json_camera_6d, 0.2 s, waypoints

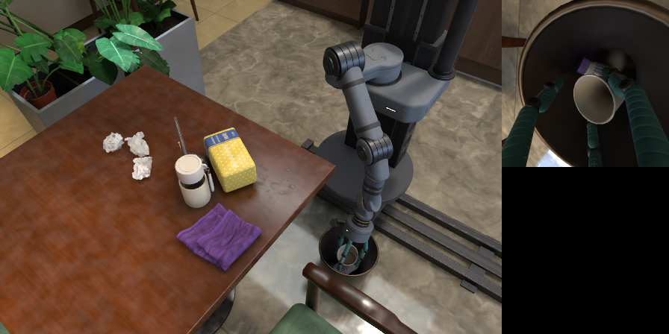R 367 367 1534, -16 84 52, -41 -54 73, 85. Camera 1626, -6 -64 -77
{"arm": {"position": [0.367, 0.367, 1.534], "rotation": [-0.895, 0.095, -0.435, -0.414, -0.538, 0.734], "gripper": 0.085}}

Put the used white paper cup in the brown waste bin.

{"arm": {"position": [0.367, 0.352, 1.510], "rotation": [-0.897, 0.102, -0.430, -0.413, -0.540, 0.733], "gripper": 0.125}}
